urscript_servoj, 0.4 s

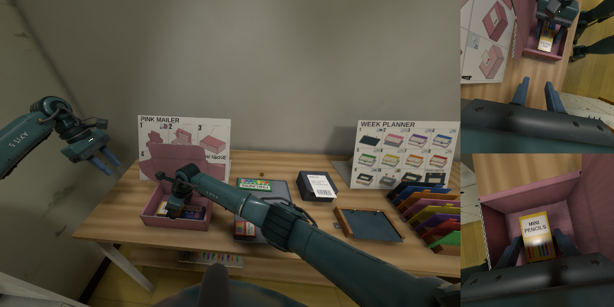R joints 52 -14 -61 50 -129 66 -30, 492 191 29, 8 45 -89, 99 -16 1, 67. L joints 69 49 -52 65 -91 103 -86, 536 356 208, -5 -34 -94, -99 16 0, 32. Torso joints 430. Base. Head -4 38. Camera 116 -6 571, 79 -6 -61, -7 -100 0
servoj([0.9009, -0.2416, -1.0719, 0.8771, -2.2561, 1.1512, -0.5155]) # right
rq_move(101) # right
servoj([1.2035, 0.8580, -0.9001, 1.1355, -1.5936, 1.7936, -1.5002]) # left
rq_move(181) # left
set_torso([0.430])
set_base([0.000, 0.000, 0.0000])
set_head([-0.0727, 0.6594])

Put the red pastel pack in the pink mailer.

servoj([0.9191, -0.2301, -1.0679, 0.9250, -2.2507, 1.1902, -0.4852]) # right
set_base([0.000, 0.000, -0.0001])
